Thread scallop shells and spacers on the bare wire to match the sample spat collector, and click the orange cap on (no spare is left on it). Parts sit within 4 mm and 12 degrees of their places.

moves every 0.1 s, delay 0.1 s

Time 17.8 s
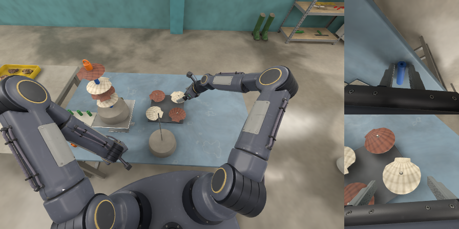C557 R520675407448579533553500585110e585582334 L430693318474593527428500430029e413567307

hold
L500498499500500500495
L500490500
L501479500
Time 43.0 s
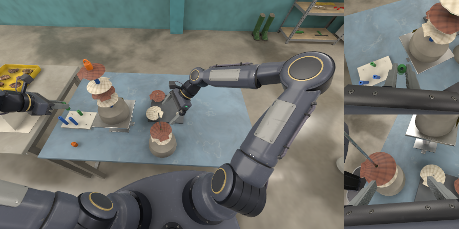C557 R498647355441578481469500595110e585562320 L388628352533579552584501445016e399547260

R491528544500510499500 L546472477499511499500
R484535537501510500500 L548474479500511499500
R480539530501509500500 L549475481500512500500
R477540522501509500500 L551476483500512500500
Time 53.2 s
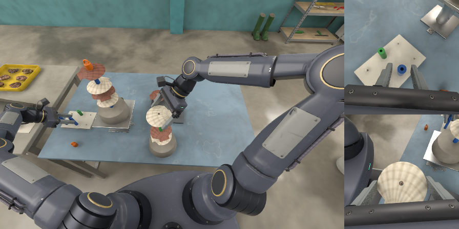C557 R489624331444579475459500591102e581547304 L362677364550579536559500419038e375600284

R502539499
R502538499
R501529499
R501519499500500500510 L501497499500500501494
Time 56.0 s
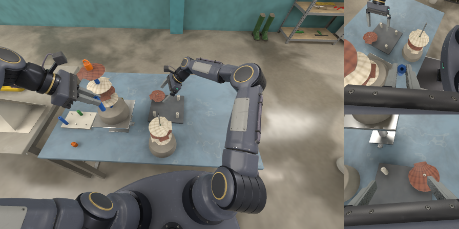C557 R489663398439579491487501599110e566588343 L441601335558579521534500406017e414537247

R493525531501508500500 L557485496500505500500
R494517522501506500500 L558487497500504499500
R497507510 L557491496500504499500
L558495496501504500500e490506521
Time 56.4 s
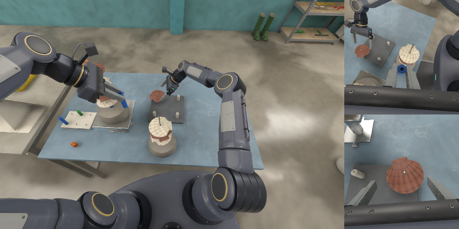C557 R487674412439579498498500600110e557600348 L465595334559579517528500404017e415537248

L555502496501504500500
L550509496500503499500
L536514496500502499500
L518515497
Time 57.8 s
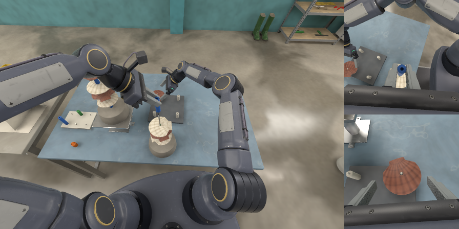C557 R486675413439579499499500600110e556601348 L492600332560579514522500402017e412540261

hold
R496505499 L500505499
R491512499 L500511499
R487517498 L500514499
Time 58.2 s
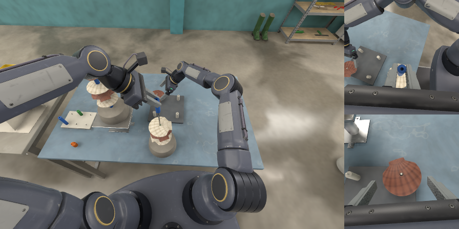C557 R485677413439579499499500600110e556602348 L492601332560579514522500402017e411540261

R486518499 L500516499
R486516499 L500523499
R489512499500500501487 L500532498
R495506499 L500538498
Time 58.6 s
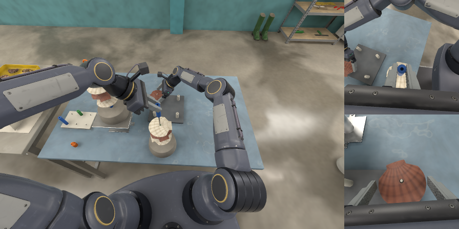C557 R479684413438579499499500600110e551607349 L492610332560579514522500402017e410541264

L500539499
L500532499
L500522499500500500523
L500510499
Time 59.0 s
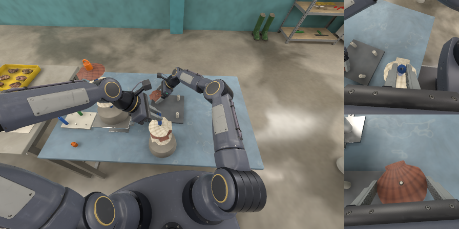C557 R478685412438578499499500600102e550609349 L492624332560579513522500402017e408545271

R500498499500500500492
hold
hold
hold
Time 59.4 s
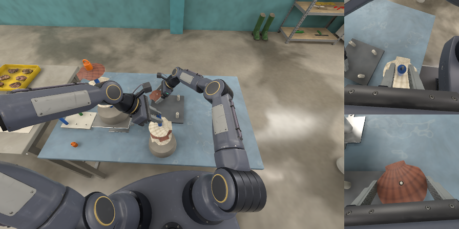C557 R478685413438578499499500600102e550609349 L492626332560579513522500402034e408545273

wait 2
R500498499
R500489499
R501479498 L500498498
R502468492500499500500 L495492497
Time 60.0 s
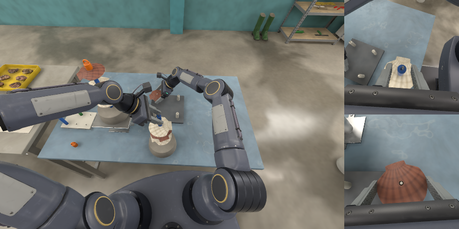C557 R478684412438578499499500600102e550608349 L492626332560579513522500402040e408545273

R503463484500498500500 L487485496
R505460479500497500500 L475481494500499501500
R506460476500496500500 L464483492500497503500
R506461476500496500500 L455499493499494506500
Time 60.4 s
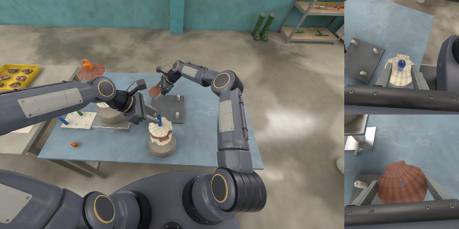C557 R479669407438579498497500600102e556595347 L486621331560579514522500403040e407543266

R506460475500496500500 L448515494498492508510
R506463475500496500500 L447525495496490509500
R506461475500496500500 L445528496496488510500
R506462475500496500500 L446528497496487511500
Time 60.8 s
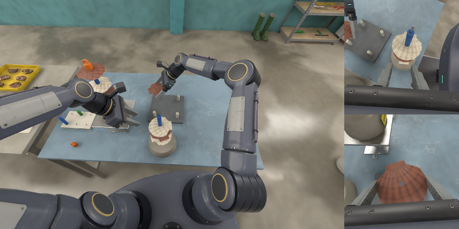C557 R482654398438579495492500600102e562581341 L466625329550585517533500406040e409540254

R506462474499495500500 L446529497495487511500
R506464473499495500500 L446528498494486511500
R506464472500495500500 L445528499494485510500
R507465471500495500500 L446527500494485510500
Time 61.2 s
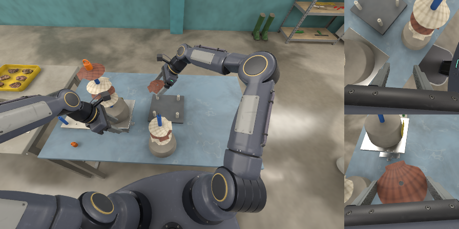C557 R484638388439579491485500599102e567570334 L444637328533592519550499413050e409540253

R506464469500495500500 L445529501494485510500
R506467467499495500500e513481480 L447528501493485509500
R506469466500495500500 L447528502493486508500
R506472465500495500500 L448528502494486507500
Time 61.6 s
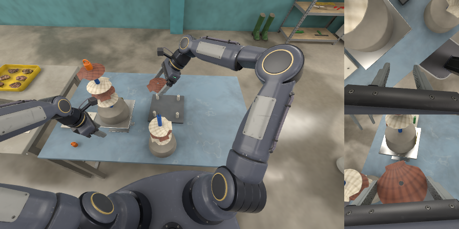C557 R486625375440579487479500598102e572560325 L421649329518597516567500426050e405543259

R504473463500494500500 L448528502494486506500e482518519
R504476460499494500500 L448527501494486505500e481520519
R504479459499494500500 L448528501494486505500e482521520
R504482456500494500500 L448529501495487505500e482523520
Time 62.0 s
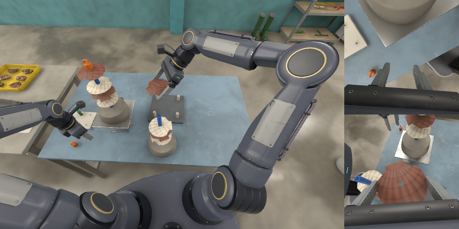C557 R488614361441579483472500596102e576552315 L400660330507599509580499440050e398550266

R504486456500494500500 L450528502496488504500
R503488455500494500500 L451528501496488503500
R502492456499494500500 L456527501496489502500
R501496464499495500500 L468523500498493502500
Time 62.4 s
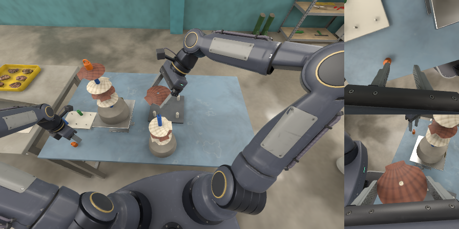C557 R489608343443579478464500593102e579545303 L379673331501600502590500456050e390560274

R501498473500496501500 L479517500499496501500
R501499485 L491508500500498501500
hold
hold
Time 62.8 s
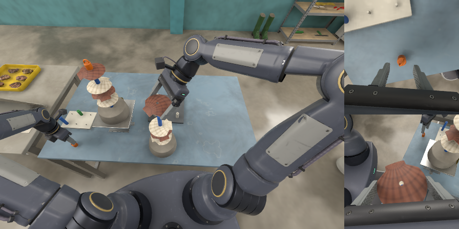C557 R489607331443579475459500591102e580542296 L369680331500600500593500463050e386567278

hold
hold
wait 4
R502507499 L502506499
R502515500500500499500 L502515499
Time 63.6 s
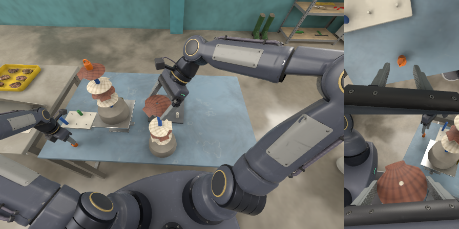C557 R489607331443578475459500591102e580542296 L369680332500600500593500463050e387567278

R502524500 L501522499
R501528499 L501524500
R502525499 L501520499
R502519499 L501515499500500500463
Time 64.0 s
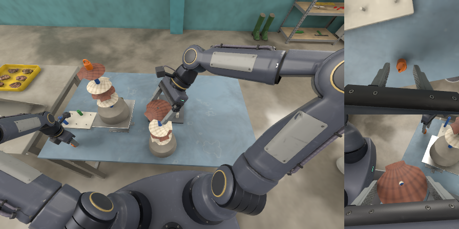C557 R489616331444579475459500591102e580544300 L369688331500600500593500463050e385571281

R501515499 L500508499
R501513499
R501512499
R501511499500500500510
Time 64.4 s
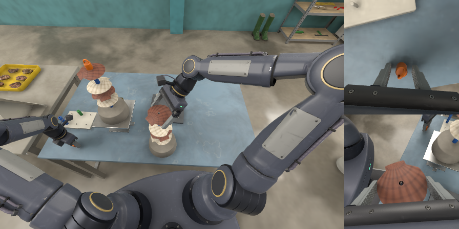C557 R489623331444579475459500591102e581546303 L369693331500600500593500463037e384574282

R501507499
hold
hold
hold
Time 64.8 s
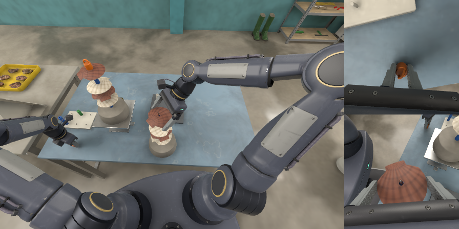C557 R490626331444579474459500591110e581547305 L369693331500600500593500463022e384574282

hold
L501497499
L501489499
R502498499 L503479499
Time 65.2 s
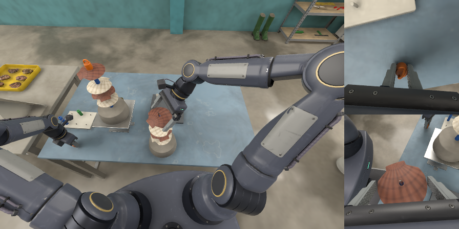C557 R490626331444579474459500591110e581547305 L369692331500600500593500463022e384574282

R506492501 L513467498
R513485504 L525461497
R524478506500503501500 L537459496
R534477505500507500500 L543460495
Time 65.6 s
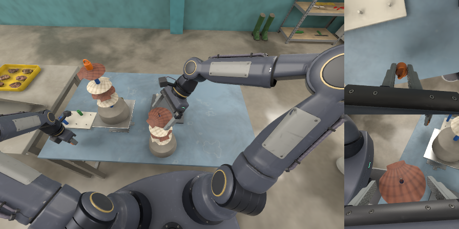C557 R492623332444579474459500591110e581546302 L374681331500600500593500463022e388565279

R542486500500512500500 L546462495
R547496496500516500500 L547462496
R548503494500519500500 L548463497
R546504494500520500500 L548464497
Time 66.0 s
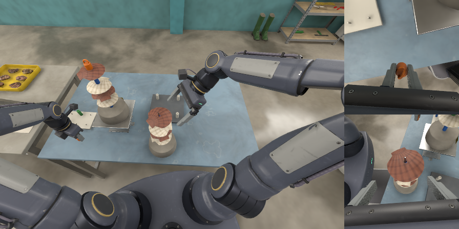C557 R508617333441579484473500596110e582539283 L392665329499600500593501463022e398552273

R544505495500520500500 L547465498
R544505496500520500500 L548465499
R544506496500519500500 L549466500
R543506497500519499500 L549467500
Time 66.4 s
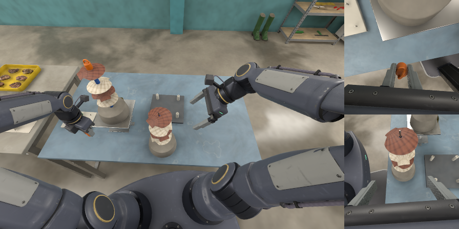C557 R526619331438579501502500600110e571533264 L411651329499600500593501463022e408543267

R543507497500520499500 L549467501
R542507497500520500500 L549468501e509494494
R541508497500519500500 L550468501e507496498
R539508497499517500500 L550469501
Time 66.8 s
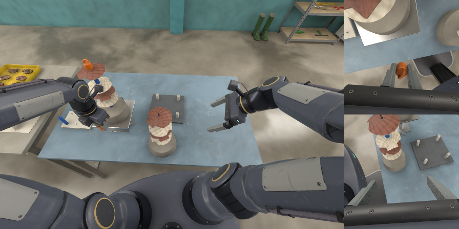C557 R543622330441579519530500595110e563531257 L431637329499600500593501463022e413539264

R532507497499514499500 L551469502
R522505498500509499500 L550470503
R511503499 L551470503
R504501499500501500500 L551472503
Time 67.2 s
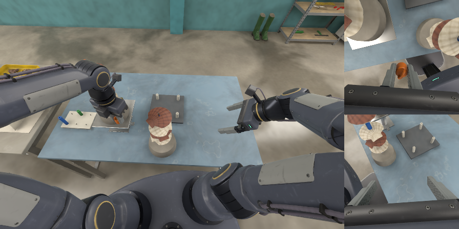C557 R557625329446579530548500588110e560531257 L452625330499600500593501463022e417538266

L552472503
L551473503
L551475503
L549478503
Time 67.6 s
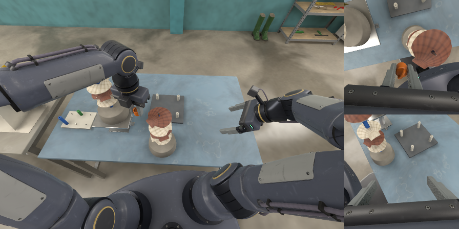C557 R558626329446579530549500587110e560531257 L473613331499600500593501463022e423538274

L539485502
L526491501
L512497500
hold
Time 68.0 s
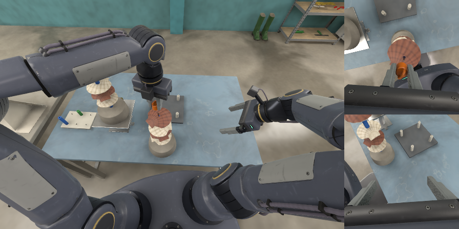C557 R558626329446579530549500587110e560531257 L489607332499600500593500463022e430539282

hold
hold
hold
hold
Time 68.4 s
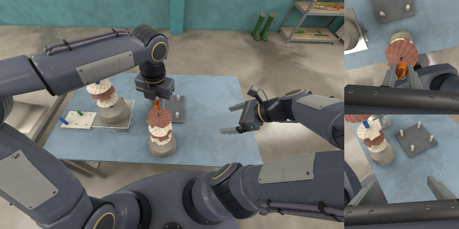C557 R558626329446579530549500587110e560531257 L490607332500600500593500463022e431539282

hold
L498500498
hold
L499499499
hold
L500501499
L500508498
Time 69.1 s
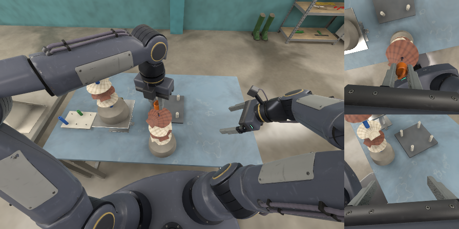C557 R558626329446579530549500587110e560531257 L490607332500600500593500463022e431539282

L500515498
L499518499
L499519499
L499516499
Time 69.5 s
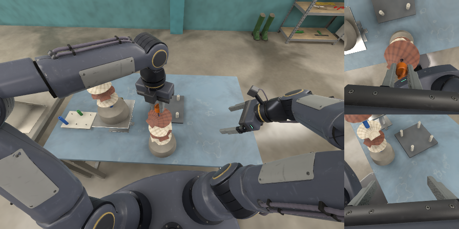C557 R558626329446579530549500587110e560531257 L490612332500600500593500463022e431540283

L500514498
L500512498
L500511499
L500510499
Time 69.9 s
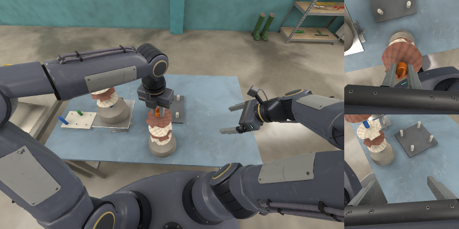C557 R558626329446579530549500587110e560531257 L490618332500600500593500463022e431541285

L499509499
L500509499
hold
hold
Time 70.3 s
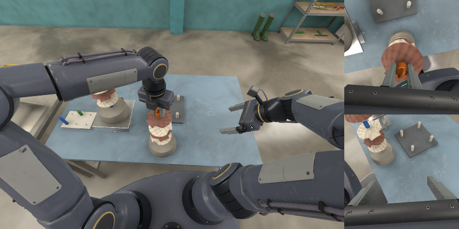C556 R558626329446579530549500587110e561531258 L490620333500600500593500463022e431541285

L499504498
L499499498
L500498498
hold
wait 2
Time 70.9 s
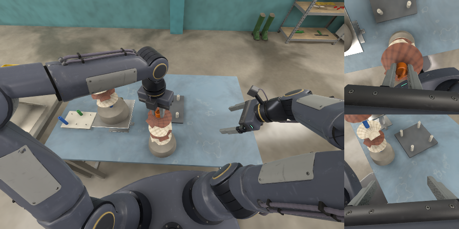C557 R558625329446579530549500587110e560531257 L490619332500600500593500463022e431541285

hold
L500499499500500499527
hold
hold
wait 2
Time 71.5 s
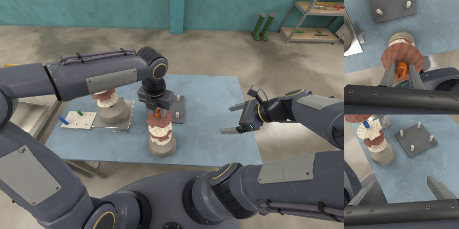C557 R558626329446579530549500587110e560531257 L490619332500600500593500463035e431541285

hold
L499498498
L499492498
L499484499e498499498
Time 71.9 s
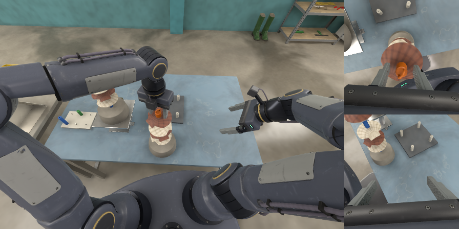C557 R558626329446579530549500587110e560531257 L490619332501600500593499463049e431541285

L500473499e498498496
L500466499e499497494
L500460498
L499460498
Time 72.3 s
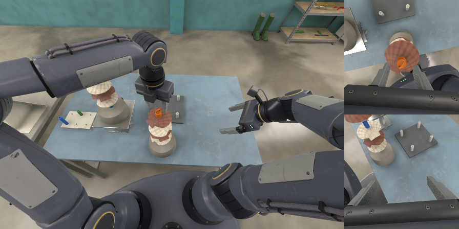C557 R558626329446579530549500587110e560531257 L490608332501600500593499463049e430540283

L499467498
L500478499
L500490499
hold
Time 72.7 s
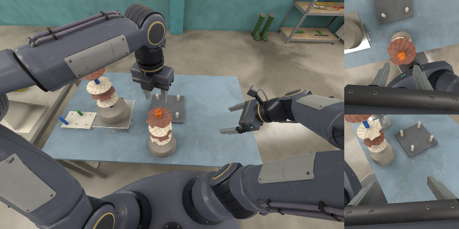C557 R558626329446579530549500587110e560531257 L490596332501600500593499463049e431539280

hold
hold
hold
hold
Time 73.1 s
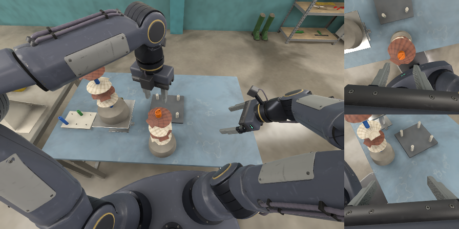C557 R558626329446579530549500587110e560531257 L490596332501600500593499463049e431539280

L499499499
hold
hold
hold
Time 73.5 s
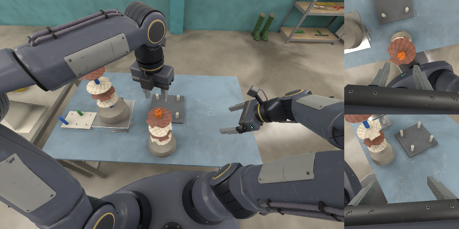C557 R558626329446579530549500587110e560531257 L490596332501600500593499463049e431539280

done
